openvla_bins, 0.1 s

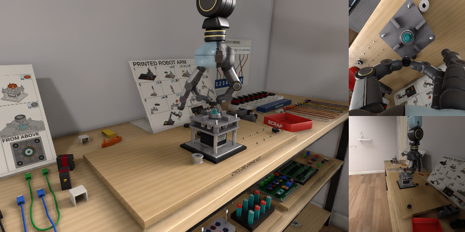R 118 -43 653, 2 96 29, -100 -1 10, 16, tips 0 -22 158, 30 95 176, 0 17 160, -30 94 176. Camera 293, -1 -96 -29

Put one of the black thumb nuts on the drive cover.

128 130 129 128 128 128 2 128 128 128 128 128 128 128 128 128 128 128 128
